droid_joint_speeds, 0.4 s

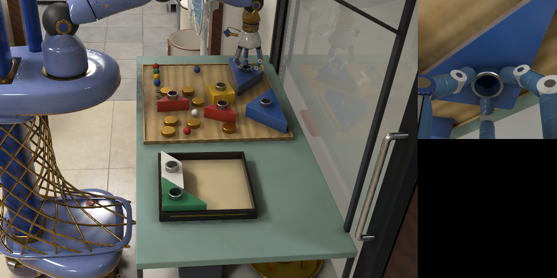R joints -15 70 -10 39 10 71 -18, 693 135 907, 0 1 -100, 89 45 1, 33, tips 0 -24 146, 21 12 146, -21 12 146. Torso joints 585. Base. Camera 315 -1566 1796, 12 81 -58, 99 -11 5

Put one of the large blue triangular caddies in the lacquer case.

[0.00, -0.04, 0.00, 0.00, 0.00, 0.04, 0.00, 0.88, 0.000, 0.008, -0.005, -0.010, -0.005, -0.006, 0.011, -0.006, -0.007, 0.000, 0.000, 0.000, 0.000]
